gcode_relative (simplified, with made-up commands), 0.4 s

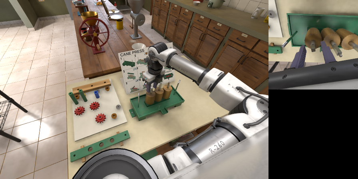R 609 -282 198, -1 0 -100, 26 -96 -1, 40. Base. Head -22 49. Camera 243 -29 680, 61 -25 -75, -37 -93 0

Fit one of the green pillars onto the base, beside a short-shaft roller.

G91 G1 X16.3 Y30.7 Z31.4 A0.0 B-0.1 C-1.0 S40.0
